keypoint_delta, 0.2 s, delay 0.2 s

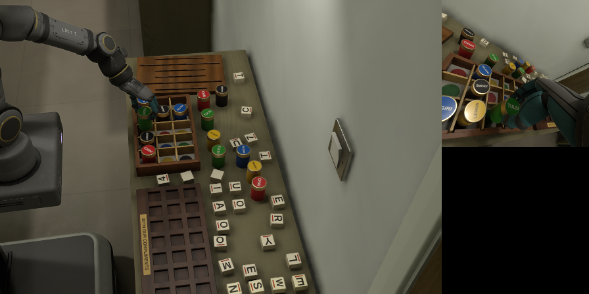R -179 1030 1055, 0 100 0, 90 0 -44, 32, tips 13 16 105, 18 61 105, 3 61 105. Base. Camera 1139, 2 74 67, 100 -3 0

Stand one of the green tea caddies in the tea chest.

R501530498513500494486500507t501513498i500492498m500496498 B500500500
